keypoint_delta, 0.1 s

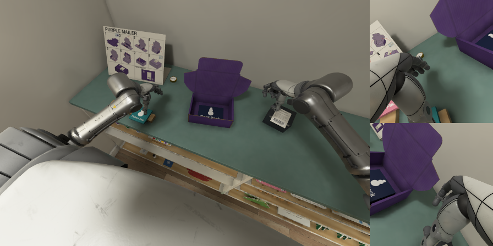R 377 496 430, -2 100 9, -25 -9 96, 29, tips 15 19 123, 16 83 124, 7 47 80, -11 43 71. L -160 568 483, 9 100 -2, -35 1 -94, 104, tips 7 21 127, 25 -123 128, 7 -124 129, -11 -124 125. Base. Head 24 57. Camera 699, 0 84 54, 100 0 0

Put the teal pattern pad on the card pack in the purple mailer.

R500500500501500496499499504t500500500i500500500m500499499r500500500 L450506502497499499503501497t500500500m500501500r500500500 B500500500
